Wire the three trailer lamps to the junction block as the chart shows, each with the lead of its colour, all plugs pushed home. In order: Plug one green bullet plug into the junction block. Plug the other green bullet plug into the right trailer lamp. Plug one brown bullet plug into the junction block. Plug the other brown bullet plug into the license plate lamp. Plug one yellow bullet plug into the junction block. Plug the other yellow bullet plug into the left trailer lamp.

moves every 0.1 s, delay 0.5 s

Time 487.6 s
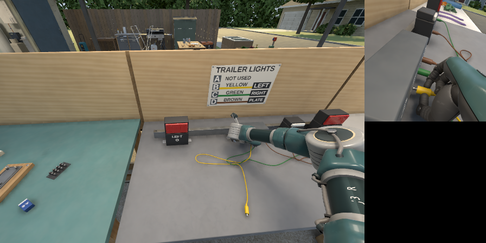C537 R595642391519589541598480500002t518534606i518557608m507545563r490542556l478542551e588564304

R501498483499497499500
R501498480498494499500
R500498486
R500499494
hold
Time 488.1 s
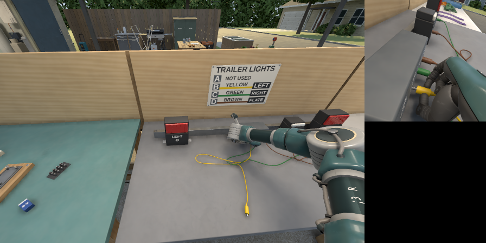C537 R595642390518589541598480500002t518534606i518557608m507545563r490542556l478542551e588563304

hold
hold
R499499499
R499500505501503500500
R498501511502506500500
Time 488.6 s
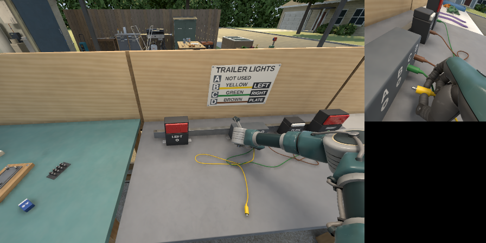C537 R596642384517590540598479506002t518534606i518557608m507545563r490542556l478542551e594561299

R498500513
R498499511501502500500
R499499508
R499499506
R499498504
hold
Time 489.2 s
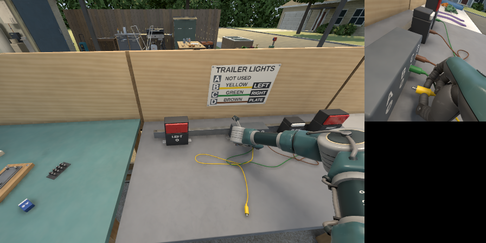C537 R596643386518589541598479501002t518534606i518557608m507545563r490542556l478542551e591563302

hold
hold
hold
R499498495
R499498489
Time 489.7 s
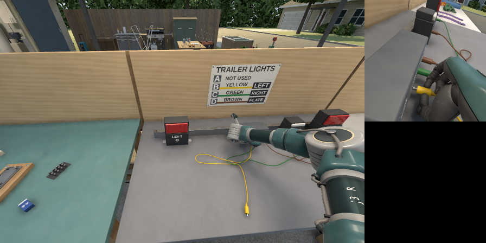C537 R596642391519589541598479499002t517534606i518557608m507545563r490542556l478542551e588564304

R501498482499497500500
R502498480498494500500
R501499486499495500500
hold
hold
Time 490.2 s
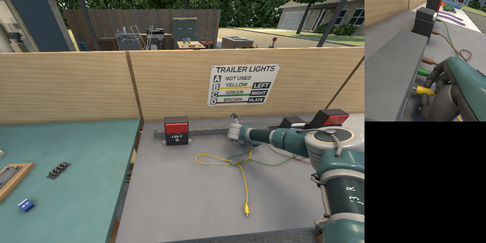C537 R596642390519589541598479500002t518534606i518557608m507545563r490542556l478542551e589563303

hold
hold
R499498501500501500500
R498497504500503500500
R496497507501504500500
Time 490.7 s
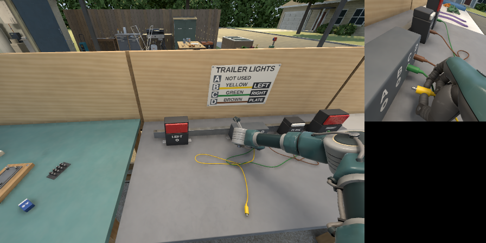C537 R596642384517590541598479505002t518534606i518557608m507545563r490542556l478542551e594562299

R496497507501505500500
R497497508
R498498508
R499499508
R499500507
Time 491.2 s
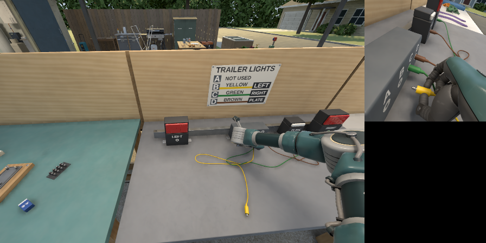C537 R596642385518590540598479503002t518534606i518557608m507545563r490542556l478542551e592562301

R499499504
R498499501
hold
hold
R498498501t500513493i502487493m500500501r500501501
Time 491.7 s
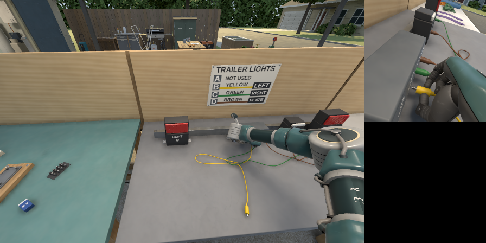C537 R595641390519590540598479499002t518534606i518557608m507545563r490542556l478542551e589563303

R497497503t501520487i504481487l501500501
R495498505t502523485i502479485r500501500
R493498506i500478485m500500499l500500499
R494499506t505523485i503478485r500500499l500500499
R494499508501500500500
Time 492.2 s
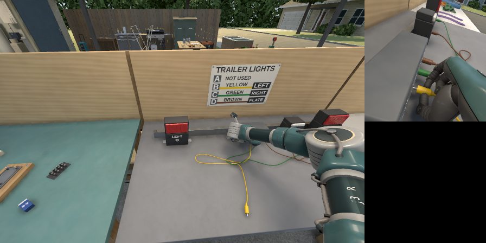C537 R595642391519589540598479499002t518534606i519557608m507545563r490542556l478542551e588564304

R494499508501501500500
R494499509500502500500
R494499508500503500500
hold
R498498500501495500500
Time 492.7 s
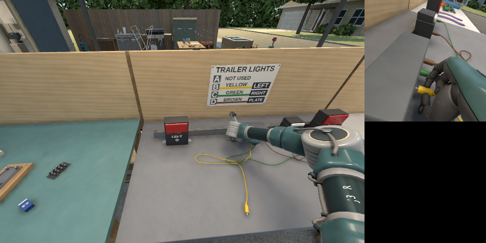C537 R594641393519589540598479499001t515535606i519557608m507545563r490543557l478542551e586564306

R502498496500489500500
R502498496500491500500
R500498497500496500500
R498498498
hold
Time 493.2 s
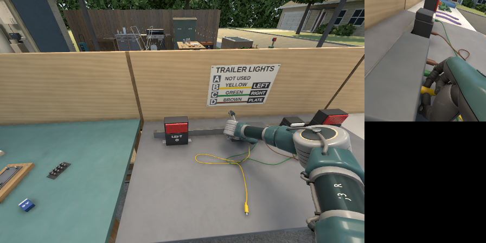C537 R594641394521589540598479495000t515536605i519558608m507545563r490543556l478542551e584565307

Rt504517489i504482489
Rt501506497i501493497
Rt499500500i501500500
Rt499499500i500501500
Rt499498499i500501499
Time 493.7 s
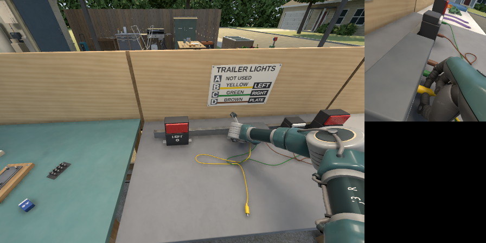C537 R595641393517589542598479505000t517536606i519557608m507545563r490543556l478542551e588564304

Rt500498500i500502499
Rt500495501i500505499m500500502r500499501l500499501
Rt500496500i499505499m500499505r500498504
Rt500499500i499503500m500500506l501498505
Rt501501500m500500506r500497504l501499504
R499498498t501497500i500503500m500500505r500499505l501498504
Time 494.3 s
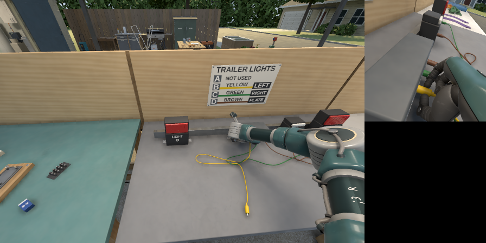C537 R595641393517589542598479505005t517532606i518560608m507545563r490543556l478542551e588563304

R500493493500501500500m500499504r500500504l501499503e503495498
R500488487500503501500r500501503l500500502e507490495
R501480478501508502500l500500502
R501475472501513502500m500500501r500500501
R501471469502515502500r500500501l500500501
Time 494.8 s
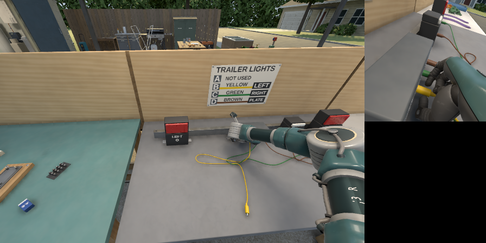C537 R595641392517589542598479505011t517529607i518565608m507544571r490539562l479539556e588563304

R501472470502515502500
R501478475501514502500
R500484482501512502500
R499491491500508501500
R499496496
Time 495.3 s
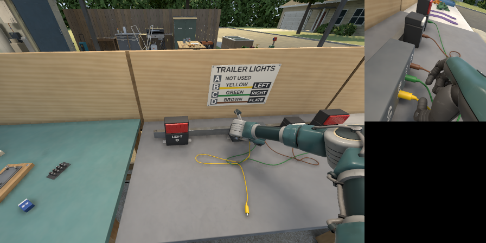C537 R595631382521589540598482489014t518526607i518567608m507543574r490540566l478538559e594557299

hold
hold
R498499496500508501500
R496499494500516501500
R492500491500520501500
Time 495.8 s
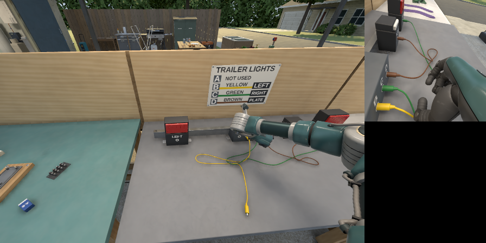C537 R596625374525589538595485472014t518526607i518567608m507543574r490540566l478539559e596554297

R491500487500520501500
R491500484500520501500
R491499484500520501500
R491500483500521501500
R490501484500521501500e488500508
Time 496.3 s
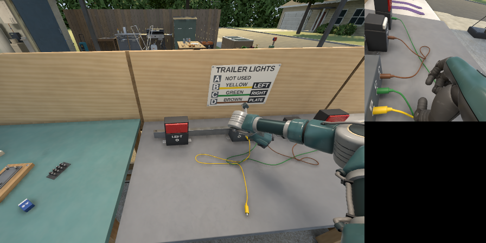C537 R595625372531589533589486456014t518526607i518567608m507543574r490540566l478539559e593556300

R490501484500520501500e487498510
R490500484500520500500e488494507
R491501483500520501500e489497508
R492500484501521501500e493501505
R492500485501521501500e493498504
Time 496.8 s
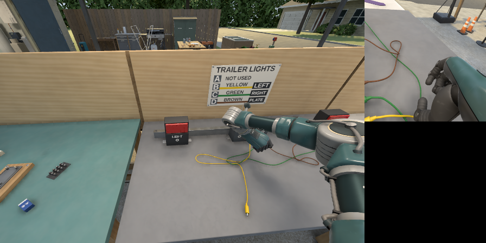C537 R591625364539590521567488427014t518526607i518567608m507543574r490540566l478539559e588557304

R491501484500520501500e494500504
R491500485500520500500e496502502
R491501484500520500500
R492501484501520501500
R492501484501520501500e503504499
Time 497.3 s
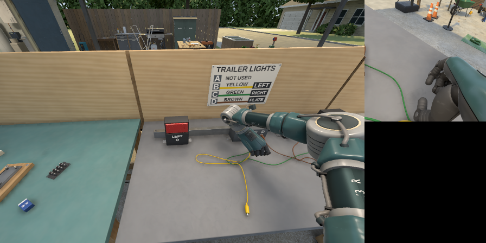C537 R587626356543590507537490408014t518526607i518567608m507543574r490540566l478539559e584555307

R492502484501521500500e503502498
R492502484501521500500
R492502483501520500500
R492502483500520501500
R492501484500520501500
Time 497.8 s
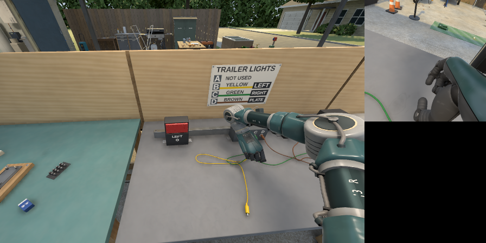C537 R583626348543590494506491401014t518526607i518567608m507543574r490540566l478539559e584556307

R493501485501521500500
R492502484501520500500
R492503484501520500500
R493503484501520500500
R493502484501521500500
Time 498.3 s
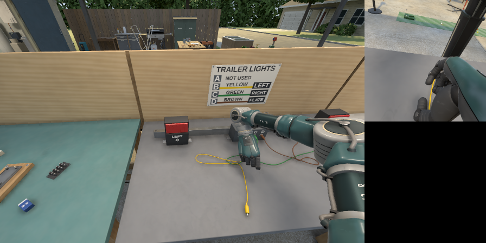C537 R579628339537591479467492406014t518526607i518567608m507543574r490540566l478539559e589558303

R493502484501521500500
R492503484501520499500
R493504484500520499500
R493504484500520500500
R493504484501521500500
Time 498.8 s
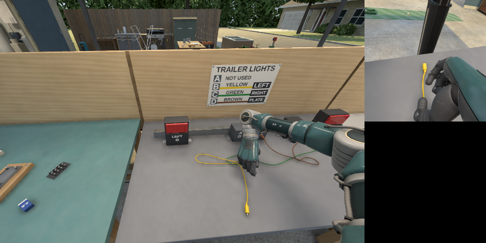C537 R575629331528591469435495424014t518526607i518567608m507543574r490540566l478539559e597559296

R493505484501521500500
R493505484501520499500
R493506484501520499500
R493506485501520499500
R494507485500521500500
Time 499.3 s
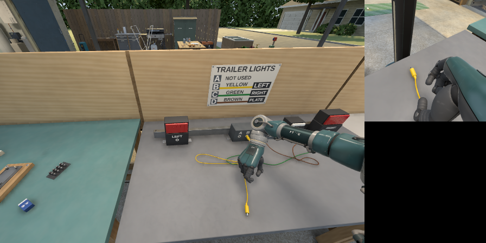C537 R571632324518591463415496448014t518526607i518567608m507543574r490540566l478539559e604560289

R494508485500521500500
R494510486500520499500
R495511488500520499500
R496512490501520499500
R498510493501518500500
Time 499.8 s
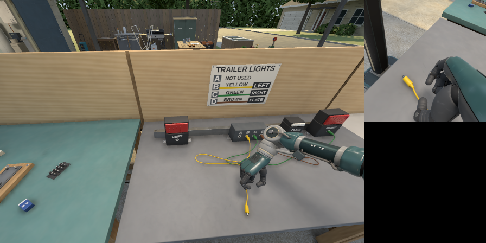C537 R567635317506591460402498482014t518526607i518567608m507543574r490540566l478539559e613561276

R499508496500515500500
R499504498500509500500
R499501499
hold
hold
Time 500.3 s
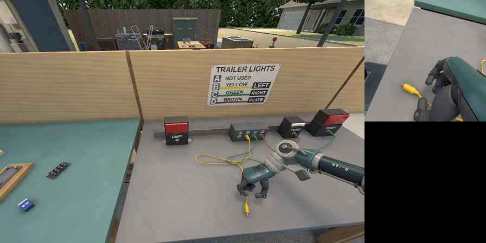C537 R564641311491591460402500521014t518526607i518567608m507543574r490540566l478539559e619563260

R496504494
R492509488
R489511484500499499500
R490511486
R493512490
R497513494
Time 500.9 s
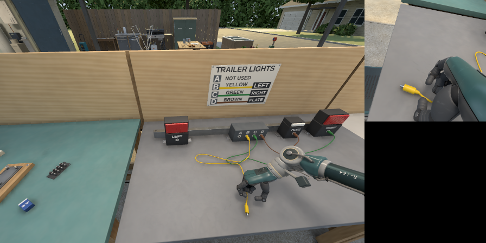C537 R564643310488591461404500528014t518526607i518567608m507543574r490540566l478539559e620563258

R498512497
R499510499
hold
Rt499500500
R499502499i499500500
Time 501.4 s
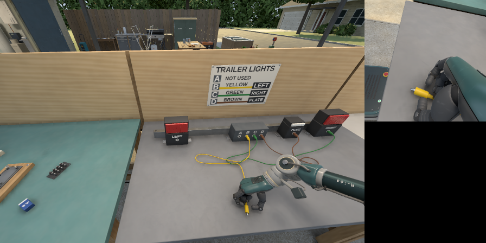C537 R561649305489591461404500528014t518526607i518567608m507543574r490540566l478539559e620564258

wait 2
R500500499t498500501
R500499499t499502501i500498501
Rt499505500i500496500
R499499499i501495500
R499499499i501495500
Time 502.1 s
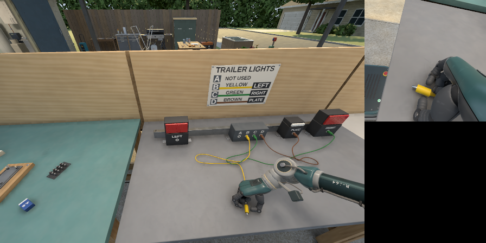C537 R561652305489591461404500527014t518527606i517567608m507543574r490540566l478539559e620565259

Rt500502500i500495500
Ri500495500
Rt500502500i500495500
Ri500499500
Ri500498498m500500499
Rt501503498i501497497m500500497r500500497l501501498
hold
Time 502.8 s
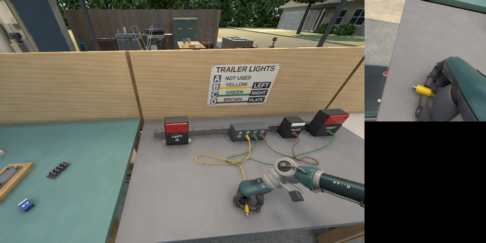C537 R560651305489591461404500527005t517532606i518560608m507543574r490540566l478539559e620565258

Rt501503499i501496499m500500497r500500497l501501497
Rt500503499m500500497r500500497
Rm500500497l500500498
Rm500500497r500500497l500500498
R499499499t500504498i500495498m500500497l500500498
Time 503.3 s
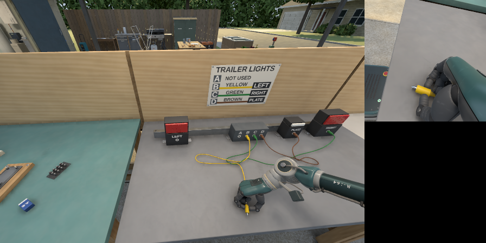C537 R560651305489591461404500527002t518533606i519558607m507544572r490540564l479539558e620565258

R499496499500497500500t501506497i501493497m500500497r500501497l500501498
R498491500500493500500m500500497l500501498
R495486502500487500500t501507496i502492496r500501498l500501498
R492483504500482500500m500501498r500501498e494495521
R489483507500480500500
